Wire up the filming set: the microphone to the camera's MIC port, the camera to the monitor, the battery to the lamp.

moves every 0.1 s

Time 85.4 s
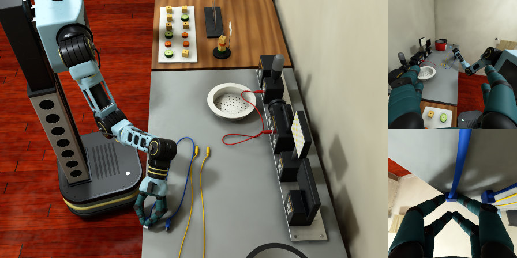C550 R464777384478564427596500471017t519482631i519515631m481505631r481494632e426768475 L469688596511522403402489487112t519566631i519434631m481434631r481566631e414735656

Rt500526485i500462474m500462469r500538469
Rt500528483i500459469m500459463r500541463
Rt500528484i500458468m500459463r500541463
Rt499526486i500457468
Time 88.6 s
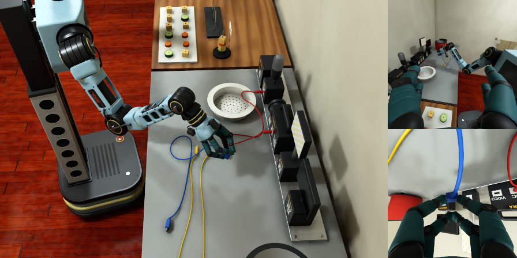C550 R528755433566565462549501587014t519484629i519514631m481504631r481495631e434765477 L469688596511522403402489487112t519566631i519434631m481434631r481566631e414735656

R541498530500474499500
R541499529500474499500e518487495
R541500529500474499500e521485496
R542500528500475499500
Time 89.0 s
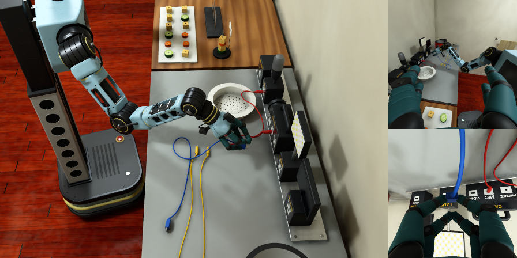C550 R542755443574565482523501597014t519484629i519514631m481504631r481495631e440761475 L469688596511522403402489486112t519566631i519434631m481434631r481566631e414735656

R541500526500476499500
R538500522500477500500t499526487i499457466
R532500516501483500500
R524500510501489499500
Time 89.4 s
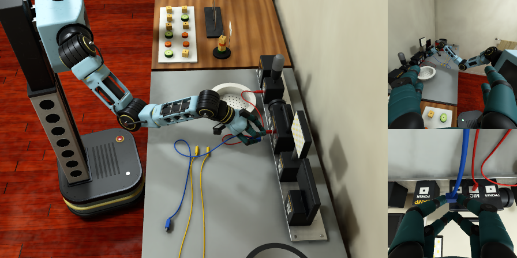C550 R554756451576565500500500600014t518484629i519514631m481504631r481495631e447755473 L469688596511522403402489486112t519566631i519434631m481434631r481566631e414735656

R515501506501494499500
R508500503
hold
hold
